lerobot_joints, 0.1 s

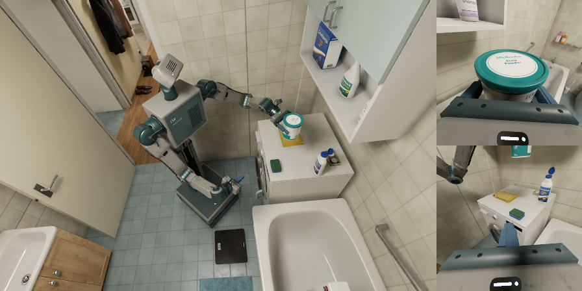R joints 15 -9 103 -117 100 -64, 529 10 221, 2 94 -35, 100 -2 0, 0. L joints 12 46 126 -151 57 26, 619 375 391, 96 -9 -28, -9 -100 1, 98. Torso joints 878. Camera 959 -436 1305, -51 38 -77, 72 67 -14
{"right_j1.pos": 15.2, "right_j2.pos": -8.7, "right_j3.pos": 103.1, "right_j4.pos": -116.9, "right_j5.pos": 100.3, "right_j6.pos": -63.7, "right_grip.pos": 0, "left_j1.pos": 12.2, "left_j2.pos": 45.8, "left_j3.pos": 126.4, "left_j4.pos": -151.2, "left_j5.pos": 56.6, "left_j6.pos": 25.7, "left_grip.pos": 89, "t1.pos": 878.5}

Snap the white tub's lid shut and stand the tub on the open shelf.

{"right_j1.pos": 15.1, "right_j2.pos": -8.6, "right_j3.pos": 103.2, "right_j4.pos": -116.9, "right_j5.pos": 100.4, "right_j6.pos": -63.7, "right_grip.pos": 0, "left_j1.pos": 17.4, "left_j2.pos": 53.8, "left_j3.pos": 126.0, "left_j4.pos": -154.2, "left_j5.pos": 63.5, "left_j6.pos": 36.7, "left_grip.pos": 80, "t1.pos": 878.7}
